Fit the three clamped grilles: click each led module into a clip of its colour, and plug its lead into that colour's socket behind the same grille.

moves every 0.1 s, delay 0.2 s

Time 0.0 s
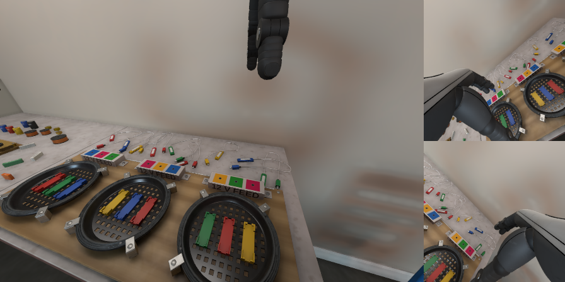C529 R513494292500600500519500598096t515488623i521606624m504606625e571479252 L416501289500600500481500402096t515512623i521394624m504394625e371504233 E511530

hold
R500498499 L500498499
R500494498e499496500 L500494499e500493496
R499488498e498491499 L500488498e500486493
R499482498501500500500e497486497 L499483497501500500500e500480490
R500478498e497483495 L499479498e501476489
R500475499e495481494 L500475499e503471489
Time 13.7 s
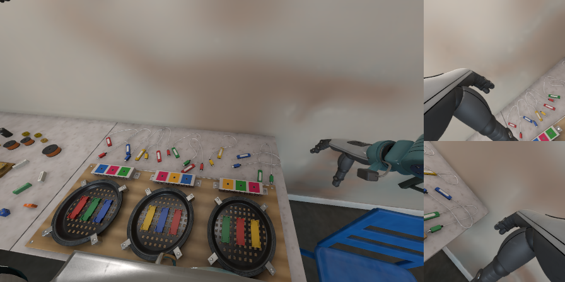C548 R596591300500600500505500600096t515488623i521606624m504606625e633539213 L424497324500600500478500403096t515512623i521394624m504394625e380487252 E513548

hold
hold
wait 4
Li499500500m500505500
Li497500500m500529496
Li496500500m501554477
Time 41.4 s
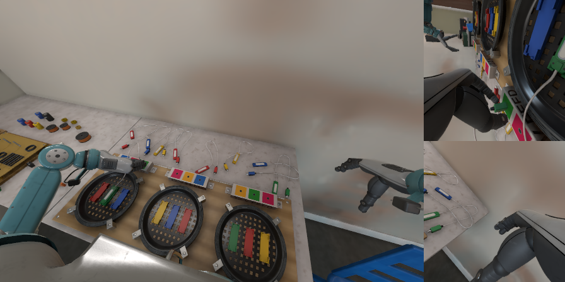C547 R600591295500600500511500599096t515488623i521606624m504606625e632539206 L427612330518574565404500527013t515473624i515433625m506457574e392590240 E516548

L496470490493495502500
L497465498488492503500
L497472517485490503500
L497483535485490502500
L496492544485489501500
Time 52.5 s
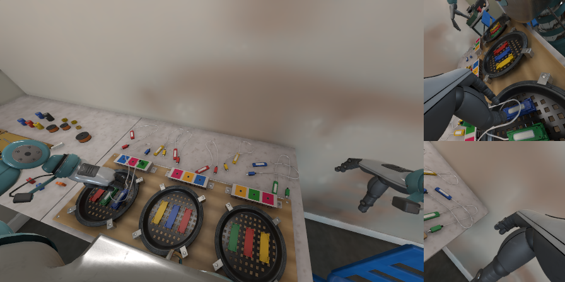C547 R600591295500600500511500599096t515488623i521606624m504606625e632539207 L418609302499600507400500495010t515471625i515436625m506456574e373564234 E516548

L500491503501497500500
L501483506502494500500
L501483508503488500500
L501486508504484501500
L501488509505482501500
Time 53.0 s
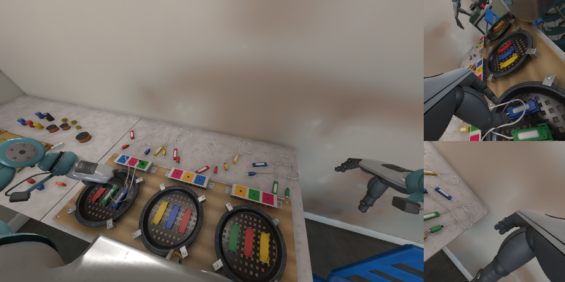C547 R600591295500600500511500599096t515488623i521606624m504606625e632539206 L419604304499600510401500485011t515472625i515435625m506456574e374564232 E516548

L502490511505481501500
L502491513505481502500
L502493514505481502500
L500494517505481502500
L498496521504482503500
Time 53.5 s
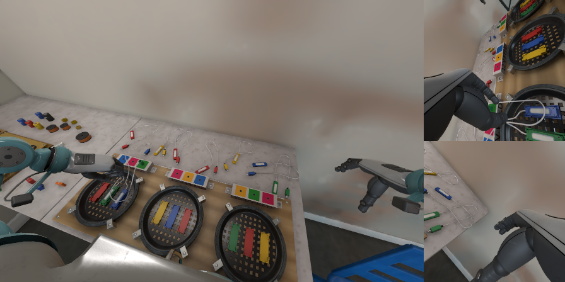C547 R600591295500600500511500599096t515488623i521606624m504606625e632539206 L419599310491598517412500452011t515472625i515435625m506456574e376567229 E516548

L496497525504482504500
L496497527504481503500
L497498526504481503500
L499499525504481504500
L502500523503481505500
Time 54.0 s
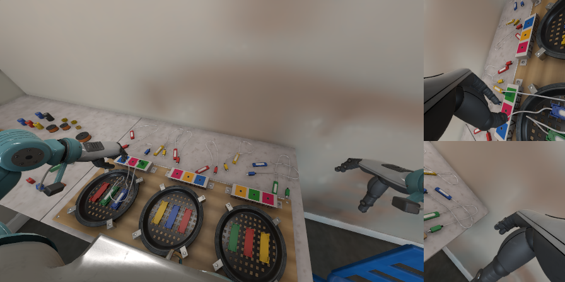C547 R600591295500600500511500599096t515488623i521606624m504606625e632539207 L417597324479596519434500425011t515472625i515435625m506456574e374567239 E516548

L505500521503482505500
L507500518503482504500
L508500514503481504500
L509500510502481505500
L508500506501481505500
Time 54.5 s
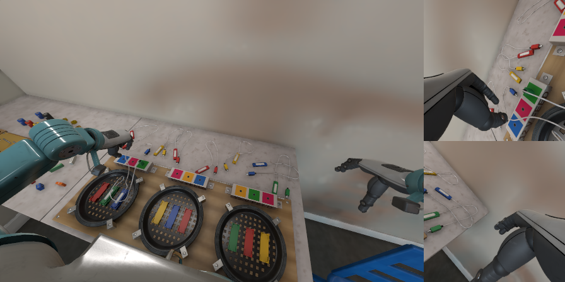C547 R600591295500600500511500599096t515488623i521606624m504606625e632539207 L419597333466593514460500408011t515472625i515435625m506456574e373563258 E516548

L506501502501481505500
L505502502501481505500
L505503507501482505500
L504504513500482505500
L503504514499485504500
